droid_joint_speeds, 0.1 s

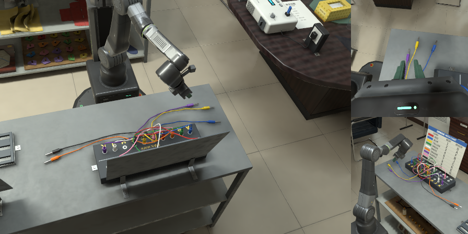R joints -20 25 67 34 85 95, 513 244 136, -14 55 -82, 97 24 0, 23. Torso joints 227. Base. Camera 1375 -250 1232, -54 29 -79, 33 94 12

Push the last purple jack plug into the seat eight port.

[-0.03, -0.10, 0.54, 0.59, -0.70, 0.07, 0.79, 0.000, 0.000, 0.000, 0.00]
